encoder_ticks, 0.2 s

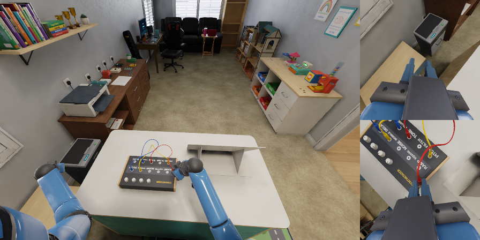R joints -27 5 103 14 -81 -25, 485 55 136, 29 42 -86, 81 -59 -2, 11. L joints 54 24 70 2 -49 -30, 468 747 130, 43 56 -71, 51 -80 -32, 30. Torso joints 792. Base. Camera 113 5 887, 73 4 -68, 6 -100 0
1736,2109,3222,2209,1123,1763,11,2665,2322,2844,2066,1486,1711,30,792,0,0,2048

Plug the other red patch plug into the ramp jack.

1745,2075,3233,2269,1243,1726,0,2665,2322,2843,2066,1486,1712,30,792,0,0,2048
